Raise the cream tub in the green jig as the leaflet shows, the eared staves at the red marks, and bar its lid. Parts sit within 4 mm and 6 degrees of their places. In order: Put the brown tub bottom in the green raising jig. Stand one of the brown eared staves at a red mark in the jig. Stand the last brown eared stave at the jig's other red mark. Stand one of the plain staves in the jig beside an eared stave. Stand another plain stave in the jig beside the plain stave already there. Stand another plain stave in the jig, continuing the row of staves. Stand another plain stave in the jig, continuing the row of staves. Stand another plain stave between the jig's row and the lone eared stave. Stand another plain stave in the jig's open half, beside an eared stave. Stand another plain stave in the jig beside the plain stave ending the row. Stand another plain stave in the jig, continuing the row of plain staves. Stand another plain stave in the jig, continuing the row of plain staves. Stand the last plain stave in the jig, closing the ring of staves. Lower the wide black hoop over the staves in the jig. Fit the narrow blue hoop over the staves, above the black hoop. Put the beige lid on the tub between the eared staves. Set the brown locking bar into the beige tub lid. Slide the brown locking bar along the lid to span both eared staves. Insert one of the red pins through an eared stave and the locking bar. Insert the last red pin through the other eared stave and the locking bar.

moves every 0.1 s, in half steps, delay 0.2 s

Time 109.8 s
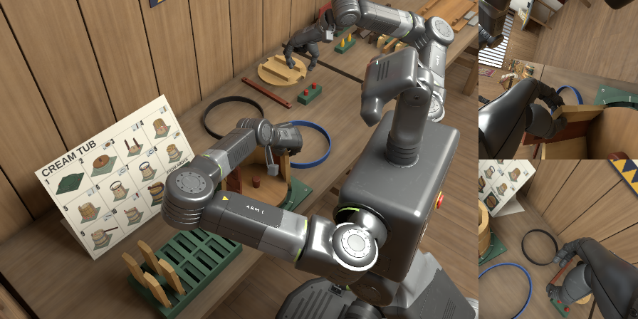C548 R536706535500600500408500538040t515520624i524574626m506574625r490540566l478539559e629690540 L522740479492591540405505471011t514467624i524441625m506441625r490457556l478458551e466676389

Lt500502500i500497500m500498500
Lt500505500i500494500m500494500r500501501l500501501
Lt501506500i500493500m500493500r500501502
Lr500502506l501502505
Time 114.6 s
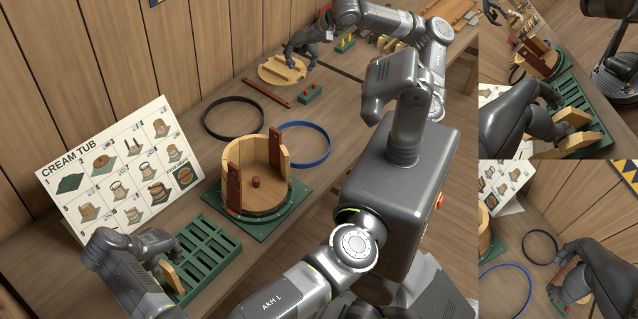C548 R536706534500600500408500538040t515520624i524574626m506574625r490540566l478539559e630689540 L446739389502600503433504426027t515474624i524432625m506432625r490460566l478461560e478688318

Lt500496500i500503500m500505500
Lt500496500m500504500
Lt501492497i499505498m500504498r500500499l501499499
Lt502483494i498510497m500507496r500500497l501499497
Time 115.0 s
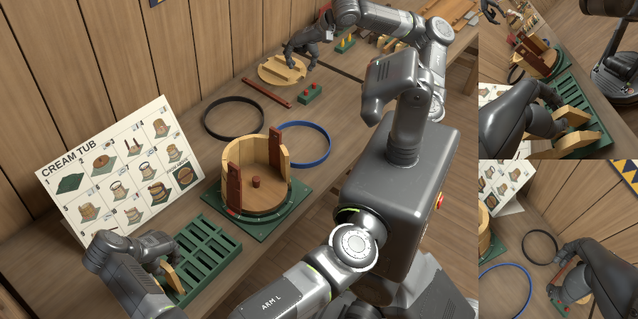C548 R536706534500600500408500538040t515520624i524574626m506574625r490540566l478539559e630689540 L446741389502600503433504426014t515468625i524440625m506439625r490460566l478461560e478688318

L500494500t502482493i498510496m499507496
Re500502500 L500474500t501484494i499509497r500500497l501500497e500486500
L502450502i499510497r500500497
L507438505500502500500t502484495r500500497l500500498
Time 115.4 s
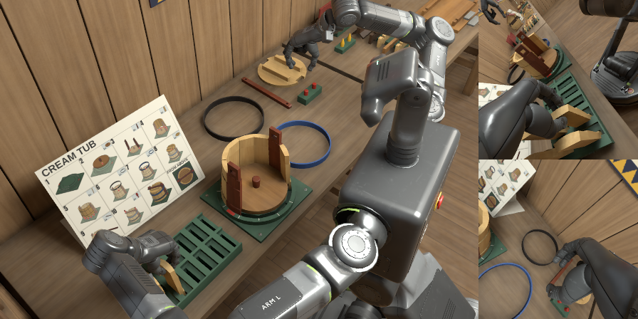C548 R536706534500600500408500538040t515520624i524574626m506574625r490540566l478539559e630689540 L446741389502600503433504426010t515466624i523442625m506441624r490460564l479460557e478688318

L517442514498506500500i498509497r500500497l500500498
L542450540500516500500t502485495i498508497m500506498r500500497l500500498
L568458568500526500500t502486496m500505498l500499498
L588468588500534498500t502488496i499507497r500499498l500499498e474474545
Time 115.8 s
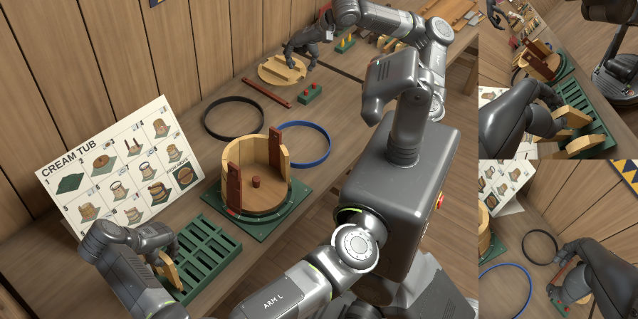C548 R536706534500600500408500538040t515520624i524574626m506574625r490540566l478539559e630690540 L447731390502600503432503427009t515466624i524442625m506441624r491460560l479460554e478685318

L602476601500540498500m500504498e466468563
L606484605500540498500t501489497i499506498l500499499e463468576
L606490605502540500500r499499499l500499499e462472588
L606494605502542500500i498507498e463472600
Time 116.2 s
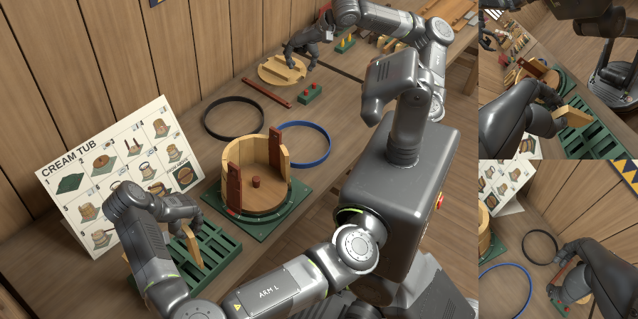C548 R536706534500600500408500538040t515520624i524574626m506574625r490540566l478539559e629690540 L462725406503600502418504442010t515466624i524442625m506441625r491460558l479459552e473680326

L606500605502542498500e464478616
L608504607502542498500r500498499e470480629
L608508605502540498500e479486639
L608510605502540498500t502490497i499506498m500504499e489488646
